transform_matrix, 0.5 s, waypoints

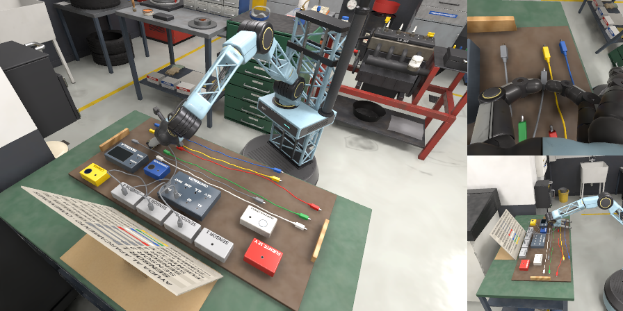R 842 66 26, 9 -72 -69, -97 -21 10, 5, tips 0 -18 157, 30 119 162, 0 11 159, -30 120 161. Base. Camera 1082 889 704, -44 -58 -68, -83 56 5
matrix: 0.217 -0.972 0.085 0.842 -0.661 -0.211 -0.720 0.066 0.718 0.100 -0.689 0.026; gripper: 0.005; thumb: 0.000 -0.018 0.157; index: 0.030 0.119 0.162; middle: 0.000 0.011 0.159; ring: -0.030 0.120 0.161
base: 0.000 0.000 0.000

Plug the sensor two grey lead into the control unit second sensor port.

matrix: 0.217 -0.972 0.085 0.841 -0.661 -0.211 -0.720 0.069 0.718 0.100 -0.689 0.055; gripper: 0.000; thumb: 0.000 -0.013 0.154; index: 0.030 0.104 0.172; middle: 0.000 0.002 0.154; ring: -0.030 0.105 0.172
